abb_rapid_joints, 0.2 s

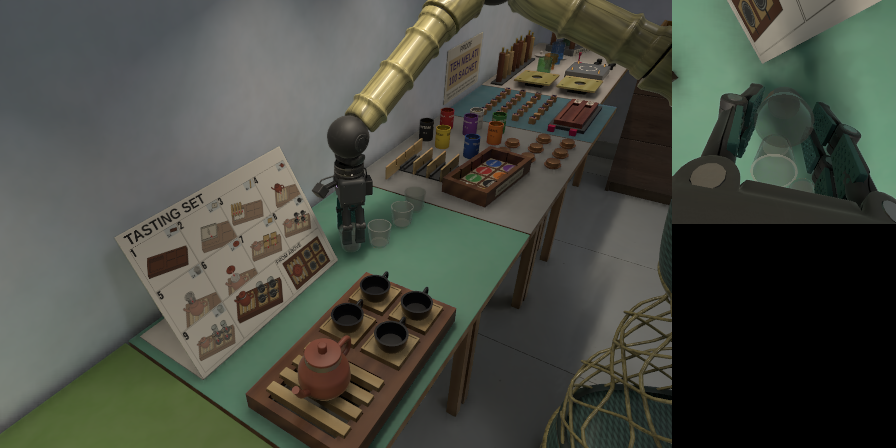R joints 117 24 42 93 -62 -56 31, 807 -129 810, 0 -1 -100, 31 -95 1, 52. Torso joints 550. Camera 679 811 1460, 14 -82 -56, -99 -14 -4
MoveAbsJ [117.3,24.2,41.7,92.8,-62.3,-56.3,31.1], vmax, fine, tool0;
g_MoveTo 51.9;
Set_torso [549.8];

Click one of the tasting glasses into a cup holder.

MoveAbsJ [119.4,24.0,42.7,93.0,-60.7,-58.3,31.1], vmax, fine, tool0;
g_MoveTo 43.0;
